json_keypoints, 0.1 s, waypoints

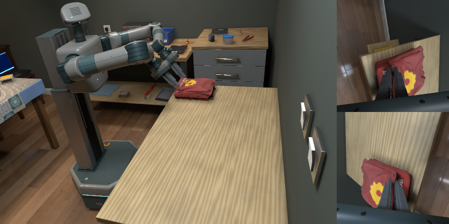R 603 24 880, 63 2 -77, -77 10 -63, 8. L 623 168 880, 60 -19 -77, 77 -11 63, 8. Base. Camera 866 -1427 1572, -20 84 -51, 98 17 -10
{"right": {"points": [527.2, 22.3, 973.2, 614.0, 22.9, 889.2, 592.5, 25.8, 871.6]}, "left": {"points": [550.5, 190.5, 972.9, 633.6, 166.3, 888.7, 612.2, 169.3, 871.2]}, "base": [0.0, 0.0, 0.000]}

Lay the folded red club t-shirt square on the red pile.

{"right": {"points": [521.9, 23.4, 965.2, 607.7, 24.2, 880.4, 588.2, 26.7, 864.5]}, "left": {"points": [544.7, 191.0, 965.2, 627.0, 167.1, 880.2, 607.0, 169.8, 864.0]}, "base": [0.9, -0.5, 0.000]}
